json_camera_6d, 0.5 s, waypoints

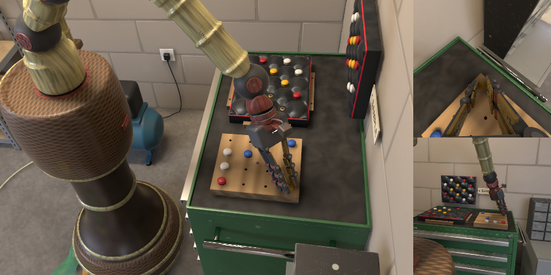R 205 111 1048, 37 87 34, -83 47 -31, 22. Camera 899, -11 -66 -74
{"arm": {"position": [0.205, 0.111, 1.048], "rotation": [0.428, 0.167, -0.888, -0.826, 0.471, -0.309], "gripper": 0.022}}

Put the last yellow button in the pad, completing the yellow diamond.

{"arm": {"position": [0.202, 0.088, 1.028], "rotation": [0.429, 0.169, -0.887, -0.823, 0.477, -0.307], "gripper": 0.000}}
